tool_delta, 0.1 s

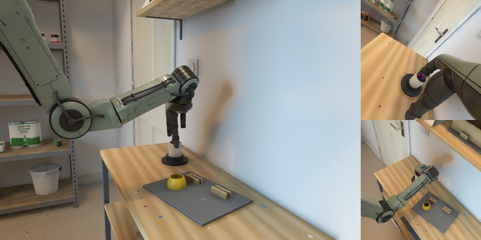R -21 255 978, 2 99 11, -15 -10 98, 107, tips 20 -8 149, 30 115 152, 8 121 150, -13 48 80. Camera 1201, 0 19 98, 100 -1 0

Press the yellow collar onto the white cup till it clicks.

R503453505504501505501t499500500i500507499m500499500r500500500
